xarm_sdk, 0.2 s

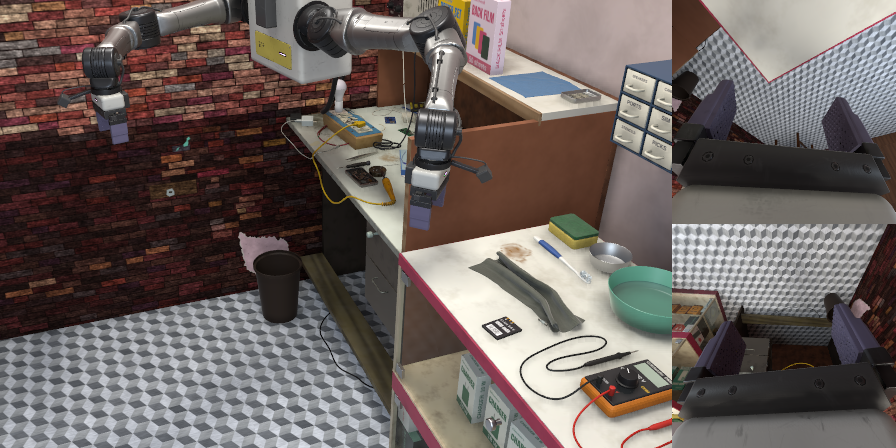R 601 92 1031, 0 0 -100, 0 -100 0, 94. L 216 836 1024, 1 -3 -100, 84 55 -1, 94. Base. Camera 1038 1730 1667, -49 -72 -49, -83 56 0
right.set_servo_cartesian([601.1, 91.6, 1031.3, -179.9, 0.0, 0.0])
right.set_gripper_position(850)
left.set_servo_cartesian([215.9, 836.3, 1023.6, -179.7, 1.7, 123.2])
left.set_gripper_position(850)
base.move(0.0, 0.0, 0.0)

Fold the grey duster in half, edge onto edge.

right.set_servo_cartesian([601.2, 91.7, 1031.0, -180.0, 0.0, -0.1])
left.set_servo_cartesian([196.8, 852.1, 1020.2, -180.0, 0.3, 128.7])
base.move(0.2, -0.1, 0.0)
